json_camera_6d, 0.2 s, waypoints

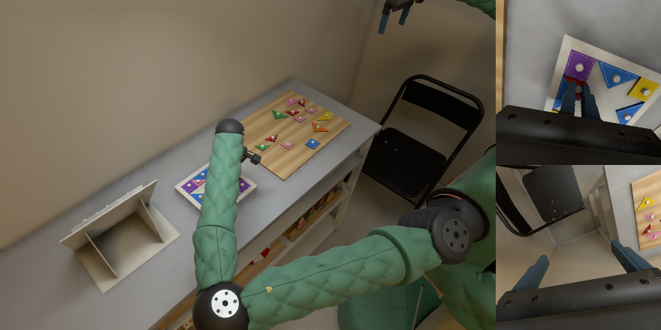R 552 -535 1276, 1 66 75, -81 44 -38, 110. L -50 46 1123, 1 66 75, -60 60 -53, 11. Camera 912, -1 -66 -75
{"right": {"position": [0.552, -0.535, 1.276], "rotation": [0.582, 0.606, -0.542, -0.813, 0.441, -0.380], "gripper": 0.110}, "left": {"position": [-0.050, 0.046, 1.123], "rotation": [0.802, 0.441, -0.403, -0.597, 0.603, -0.528], "gripper": 0.011}}

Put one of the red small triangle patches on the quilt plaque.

{"right": {"position": [0.552, -0.535, 1.276], "rotation": [0.582, 0.607, -0.541, -0.813, 0.440, -0.381], "gripper": 0.110}, "left": {"position": [-0.051, 0.048, 1.126], "rotation": [0.802, 0.440, -0.403, -0.597, 0.604, -0.528], "gripper": 0.009}}
